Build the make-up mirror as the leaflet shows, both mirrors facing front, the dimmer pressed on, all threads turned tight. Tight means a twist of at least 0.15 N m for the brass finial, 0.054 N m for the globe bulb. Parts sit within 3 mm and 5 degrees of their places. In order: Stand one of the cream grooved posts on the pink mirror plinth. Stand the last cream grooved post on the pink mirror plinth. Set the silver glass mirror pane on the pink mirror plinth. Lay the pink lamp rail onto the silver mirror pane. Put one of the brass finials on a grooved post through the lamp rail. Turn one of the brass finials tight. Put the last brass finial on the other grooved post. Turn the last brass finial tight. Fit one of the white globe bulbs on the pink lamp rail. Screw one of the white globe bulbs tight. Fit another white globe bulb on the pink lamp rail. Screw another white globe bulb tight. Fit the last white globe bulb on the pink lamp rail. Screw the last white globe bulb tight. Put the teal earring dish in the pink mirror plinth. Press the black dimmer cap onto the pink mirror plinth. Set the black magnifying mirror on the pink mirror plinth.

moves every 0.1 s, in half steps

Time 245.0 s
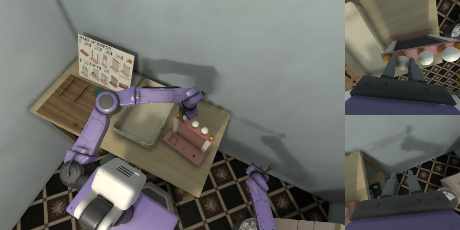C564 R626752306544571555578501437030e591692195 L525718356501600500545500411034e442665345

L503504501501634502500
L502504499501634502500
L502504499501636502500
L502504499500636500500
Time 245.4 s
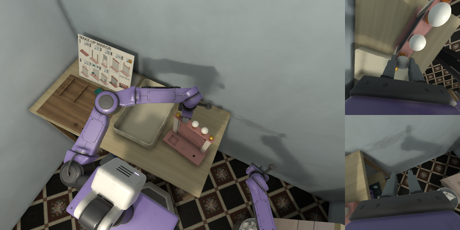C564 R626752306544571555578501437030e591692195 L525718356500600500466501406034e442664344

L502504499500636500500
L502504499500634500500
L502504499501634502500
L502504499501634502500
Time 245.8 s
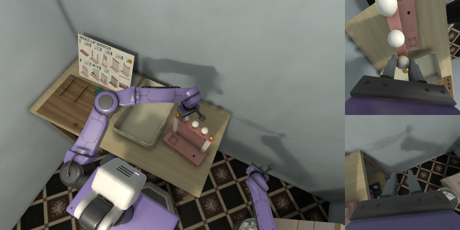C564 R626752306544571555578501437030e591692195 L525718356501600500413501451034e442663344

L502504499501634502500
L502504499498634501500
L502504499498634501500
L500504500498628501500
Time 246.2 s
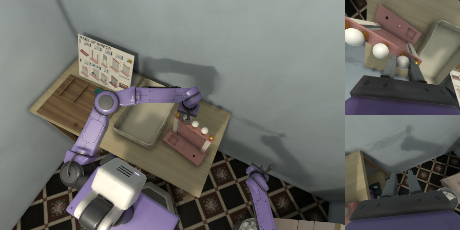C564 R626752306544571555578501437030e591692195 L526718356501600500408500538034e443662343

L500504500501590502500
L500504500501546502500
L500502500500514500500
hold
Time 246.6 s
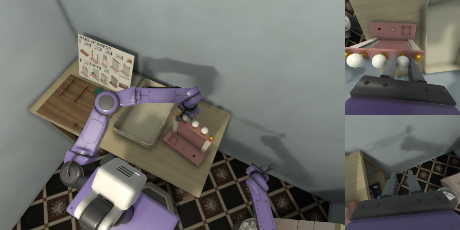C564 R626752305544571555578501437030e591692195 L526718356500600500429500571034e443662343

hold
L499502498500500500509
hold
L500502500
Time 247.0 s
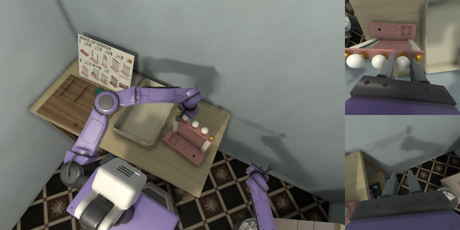C564 R626752306544571555578501437030e591692195 L526718356500600500430500571043e442662343

hold
L500500500500494500500
L500500500500456500500
L500500500500414500500
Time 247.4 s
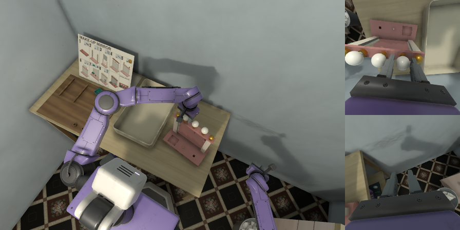C564 R626752306544571555578501437030e591692195 L526719356500600500421500561043e443662343

L500500500500382500500
L500500500500374500500
L500500500500372500500
L500500500500370500500
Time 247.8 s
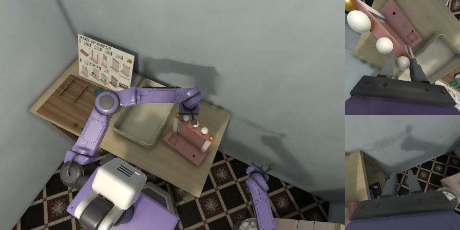C564 R626752306544571555578501437030e591692195 L526719356500600500401500489043e443662343

L499500498500370500500
L499500498500370500500
L500500500502370499500
L498500501502370499500
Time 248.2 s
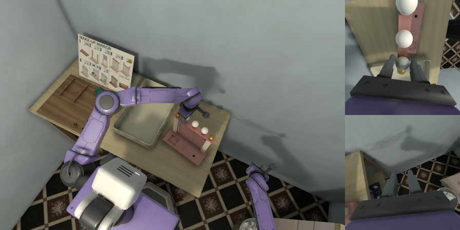C564 R626752306544571555578501437030e591692195 L526719356500600500438500421043e443663344

L498500501502370499500e497512506
L500500500499370498500
L500500500499370498500
L500500500499370498500
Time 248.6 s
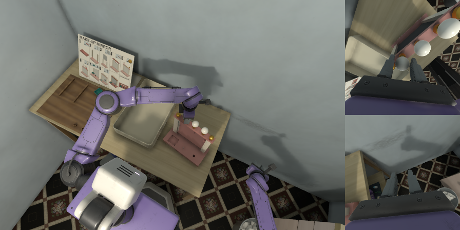C564 R626752306544571555578501437030e591692195 L526719356500600500512500401043e442665345

L500500500500370500500
L499500498500370500500
L500498500500370500500
L500498500500378500500
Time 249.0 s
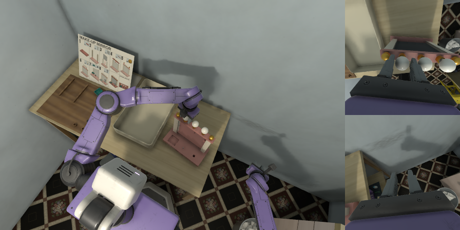C564 R626752306544571555578501437030e591692195 L526718356500600500579500439043e442666345

L498500501500414500500
hold
hold
L500500500500498500489
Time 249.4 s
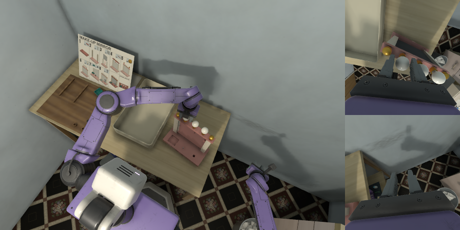C564 R626752306544571555578501437030e591692195 L526719356500600500593500463043e442667346

hold
hold
hold
L500500500500508500500
L500500500500544500500
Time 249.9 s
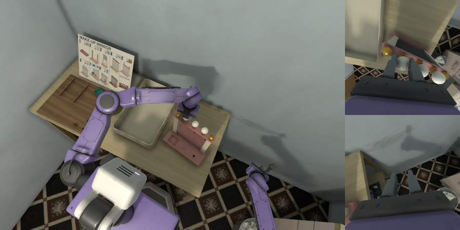C564 R626752306544571555578501437030e591692195 L526719356500600500593500463034e442667345

L500500500500588500500
L500500500500618500500
L500500500500628500500
L500500500500630500500
